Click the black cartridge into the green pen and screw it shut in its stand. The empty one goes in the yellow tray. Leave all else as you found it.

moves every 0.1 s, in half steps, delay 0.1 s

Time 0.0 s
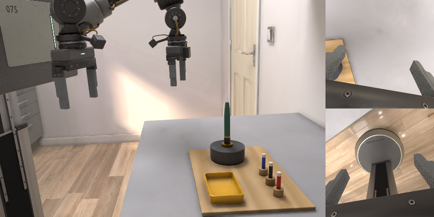C514 R446538421500600500468500405110e459452364 L511543502500600500532500595110e495444554

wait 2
L501498504
L502496509501500499500
L506492516
L507490523502502496500
L510486529502502496500e483484517
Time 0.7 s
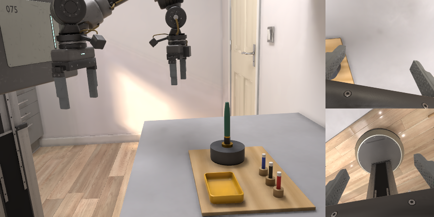C514 R447538421500600500468500405110e459452364 L512542505501600501532499595110e494444557

L509484535502502496500e479480519
L510482542502502496500e474480525
L510480547503504495500e473482530
L511478552503504495500e470482532
L509478556503504495500e465482533
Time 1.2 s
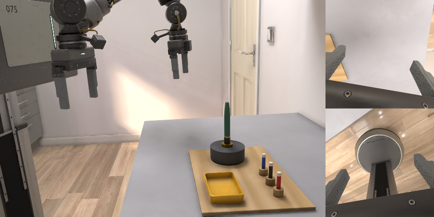C514 R447538421500600500468500405110e459452364 L514537516506600502535496594110e487439564

L506476561503504495500e461482537
L502476565503504495500e456484541
L499476565503504495500e455488545
L496480568502506496500e450492547
L493482568500506497500e447494549
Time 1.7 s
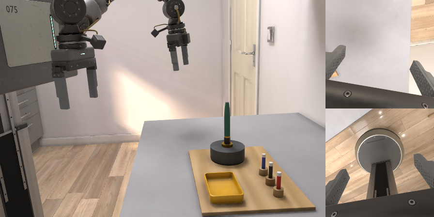C514 R447538421500600500468500405110e459452364 L515531532510599504538493592110e476436575

L487486567500508497500e446498551
L483490566497508497500e444506552
L478496562496510498500e443512553
L475500557496512498500e443520553
L473506548494514500500e446526551
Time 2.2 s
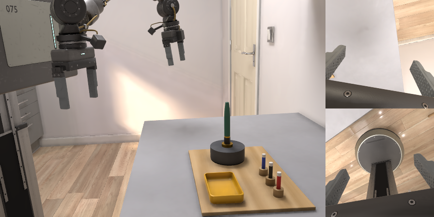C514 R446538421500600500468500405110e459452364 L511529549513599500546495589110e461438589

L471514539492516499500e446530548
L468520531490518501500
L468526521489522499500
L470530511487524501500
L470534500486528499500
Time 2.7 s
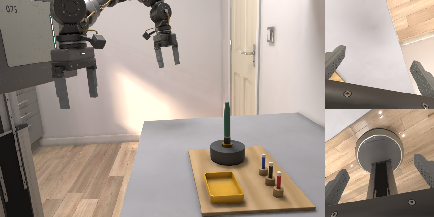C514 R446538421500600500468500405110e459452364 L503535556512599488561503579110e449450601

L472536487486532499500e474558531
L475538474485534498500e483564526
L477538465482538497500e492572521
L480536453482542495500e500572516
L483534445483544493500e511572512
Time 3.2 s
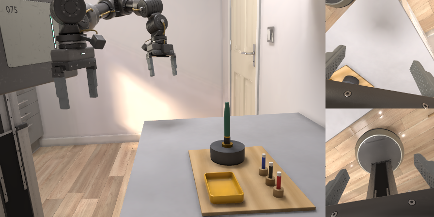C514 R446538421500600500468500405110e459452364 L497544549507595470583511555110e445467608

L485530438485546492500e519568507
L487526431484550491500e527566500
L490522429485552489500e536558492
L490516429485554486500
L490512426487556485500
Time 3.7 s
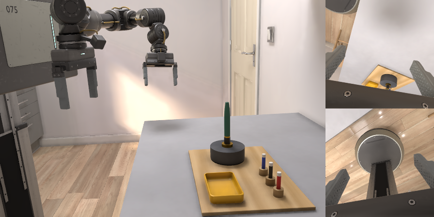C514 R447538421500600500468500405110e459452364 L494551532499590456599507512110e452482607

Re500500500 L490506429488556484500e551534476
L493502432491558481500e555520475
L494496433493562480500e560508468
L492494440496560480500e559502467
L492494449498556480500e559494467
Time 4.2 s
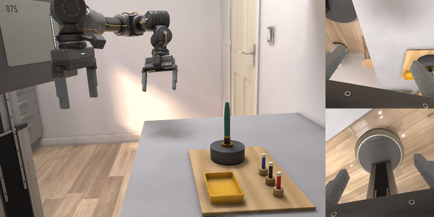C514 R447538421500600500468500405110e459452364 L491551515489587452592491461110e466488600

L494492457500556479500e550486463
L495488464500554479500e549476467
L497488473503554479500e545470463
L500486479506552479500e545460466
L501486486507548481500e538458464
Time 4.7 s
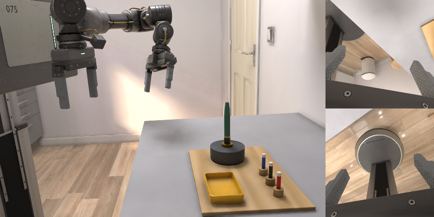C514 R447538421500600500468500405110e459452364 L491548506484591461559477423110e479481590

L503484492508546482500e533454468
L506484500511544482500e529450469
L508484506511540482500e520444471
L508484509511538482500e514446474
L509482513512536484500e511446474
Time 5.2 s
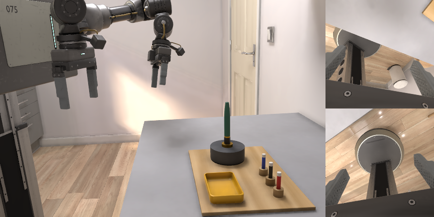C514 R447538421500600500468500405110e459452364 L492544507487596474523478405110e485468583

L509480516512532487500e507446475
L510480518513528488500e504448478
L510482520513526488500e501452477
L511482522512524489500e497454481
L511480522510522491500e494454484
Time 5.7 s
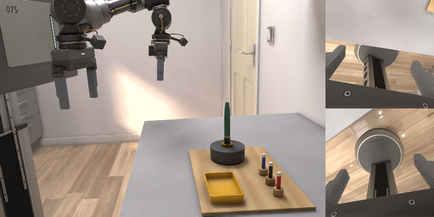C514 R447538421500600500468500405110e459452364 L495540511493599488495488401110e485456577

L510482520510520491500e494460484
L509482519512516492500e495464486
L507486517510514494500e495470486
L508486515507510496500e494474490
L505488512506508495500e493478493
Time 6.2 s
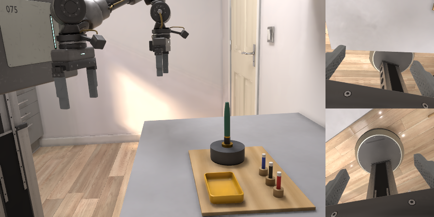C514 R447538421500600500468500405110e459452364 L497536516498600497481497402110e484447574

L504490510504506496500e495482494
L502494509503506497500e496488496
L501496504503504500500
hold
hold
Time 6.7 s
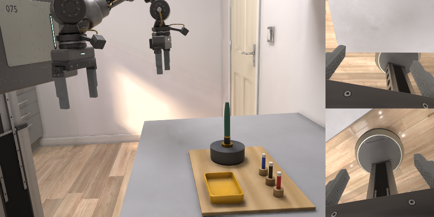C514 R447538421500600500468500405110e459452364 L498534518500600500477500403110e483444573

L500500500
B500500506
B500500518
L500500503 B500500535
B500500549
B500500561
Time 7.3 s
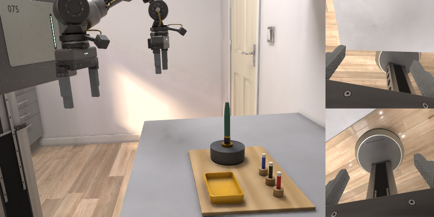C514 R449538425500600501475501403110e467452371 L494534525499600500483500401110e473444582

L498500504 B500500569
R500500503 B500500574
L497498500 B500500576
B500500573
B500500565
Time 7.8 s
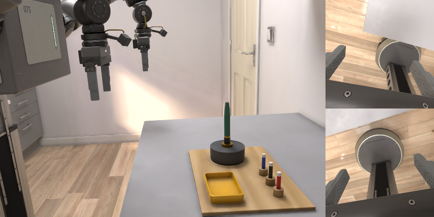C514 R456538445500600500500500400110e488452397 L474534553500600500509500400110e439444603

B500500558
B500500545
L502500496 B500500531
R499500496 B500500515
R500500494 L504500496
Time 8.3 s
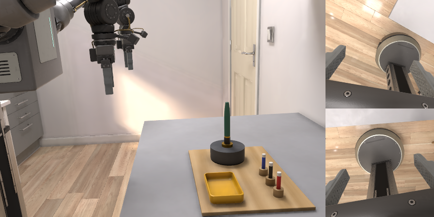C514 R458538458500600500517500401110e496452414 L458534568500600500525500403110e418444610

hold
hold
hold
hold
R514502498500530500460e491474487
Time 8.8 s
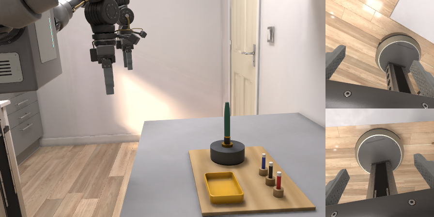C514 R458538457500600500517500401110e496452413 L458534567500600500526500403110e418444609

R533504495500564500460e483452475
R549502492500592500460e488462465
R554502492500606500460e499490463
R557504492500614500460e507508462
R558506494500616500460e506512465
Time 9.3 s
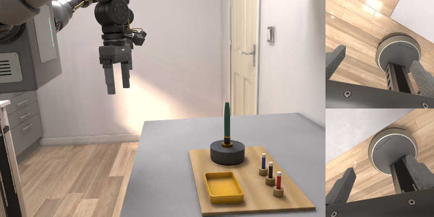C514 R468539456500600500451500413072e495447405 L458534567500600500525500403110e419444609

R558506494501614499471e505512469
R557506492500614497500e506514473
R556504491499614499500e500498476
R554504492500612500500e495488483
R558504494501614499500e497494481
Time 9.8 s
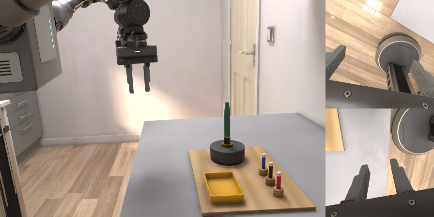C514 R483540454500600500400500497036e495447398 L458534567500600500526500403110e419444609

R558506494501614499500e502510485
R557506492500616500500
R557504492500614500500
R557504492499614499500e502506493
R558504494499616499500e499496499
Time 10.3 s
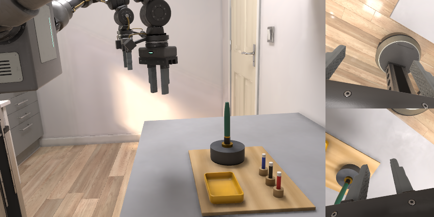C514 R498542452499600500444499583036e496451395 L458534567500600500526500403110e419444609

R557504495499616499500e501502501
R556504493500614500500e506516498
R557506492500614500500e506518498
R559506491500616497500e501504504
R557506492499614499500e502506509
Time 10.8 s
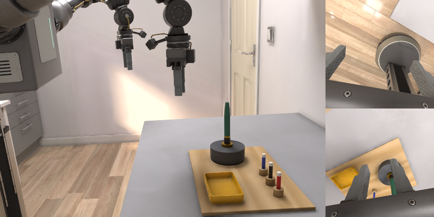C514 R513543450499600500542500591036e497453395 L458534567500600500526500403110e418444609

R556504493500612500500e507516507
R556506493500614500500e505512512
R560506492499616499500e503508516
R557506492499614499500e505514517
R557504492500616500500e504512520
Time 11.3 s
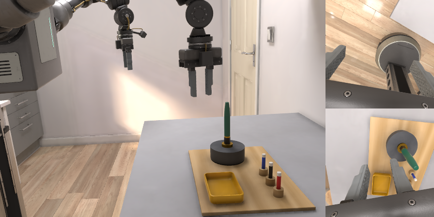C514 R528544448499600500599501512036e498456399 L458534567500600500526500403110e419444609

R556504493501614499500e506516522
R556504493499612499500e504516526
R547506496499594499500e503514527
R537504497500572500500e503514521
R521500497500542500500e502510511
